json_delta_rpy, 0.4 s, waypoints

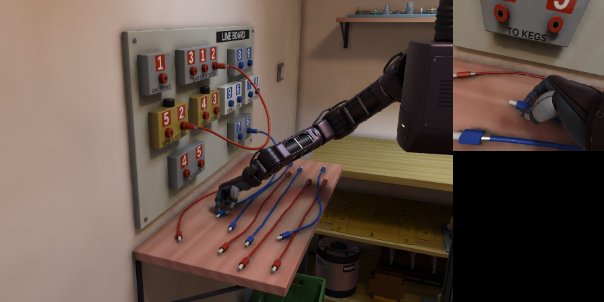R 554 -125 13, 19 46 -87, 92 -38 0, 1, tips 12 30 104, 14 51 105, 5 36 60, -8 34 53, -17 33 48. Base. Camera 298 962 547, 21 -93 -30, -98 -22 0

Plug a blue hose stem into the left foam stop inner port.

{"arm": {"position": {"x": -2.7, "y": -6.8, "z": 6.5}, "rotation": {"roll": 1.0, "pitch": -0.5, "yaw": -1.5}, "grip": 0.00, "thumb": {"thumb_x": 3.6, "thumb_y": 22.6, "thumb_z": -10.3}, "index": {"index_x": 3.0, "index_y": -22.5, "index_z": -10.7}, "middle": {"middle_x": 0.0, "middle_y": 0.1, "middle_z": -4.8}, "ring": {"ring_x": 0.1, "ring_y": -0.1, "ring_z": -3.1}, "little": {"little_x": 0.0, "little_y": 0.0, "little_z": -2.4}}, "base": {"forward": 0.1, "left": 0.0, "turn_left": 0.0}}
